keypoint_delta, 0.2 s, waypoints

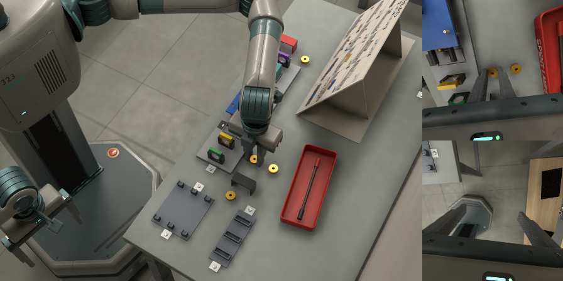R -419 1174 456, 0 100 0, -69 0 -72, 128. L 49 1301 724, 0 100 0, 85 0 -52, 23. Base. Camera 2198, -4 86 52, 100 5 0

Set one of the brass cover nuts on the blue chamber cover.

R500500500 L500465510493500511505500491 B500500500
